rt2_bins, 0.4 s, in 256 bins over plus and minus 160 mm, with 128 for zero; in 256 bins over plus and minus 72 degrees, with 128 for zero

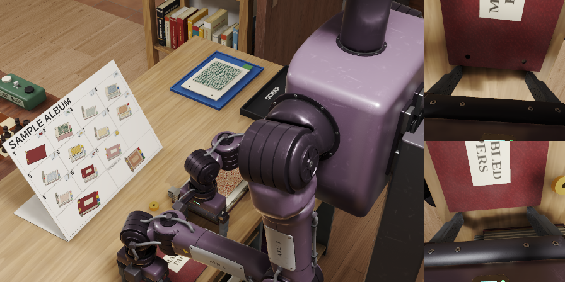R 380 -4 14, 0 0 -100, 100 1 0, 110. L 379 232 14, 0 0 -100, -100 -1 0, 110. Base. Camera -229 843 1204, 43 -62 -65, -83 -56 0

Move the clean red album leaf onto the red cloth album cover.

0 130 119 164 128 128 128 93 128 133 158 128 128 128 0 128 128 128
